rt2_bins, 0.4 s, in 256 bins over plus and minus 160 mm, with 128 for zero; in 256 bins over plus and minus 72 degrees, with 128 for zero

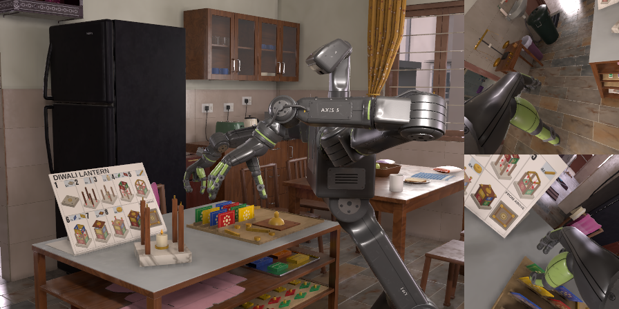R 503 -462 167, 0 -1 -100, 85 -52 0, 46, tips 15 16 124, 24 77 125, 6 77 125, -10 40 66, -21 39 60. L 313 398 326, 1 0 -100, -100 0 -1, 96, tips 15 12 123, 21 -106 124, 4 -106 125, -13 -107 122, -28 -104 102. Base. Camera 285 1632 574, 3 -99 -12, -100 -4 1

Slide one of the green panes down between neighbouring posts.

0 117 79 88 129 128 117 134 128 128 128 128 128 128 128 128 128 128 128 128 128 128 128 128 127 128 128 128 128 0 128 128 128 128 128 128 128 128 128 128 128 128 128 128 128 128 128 128
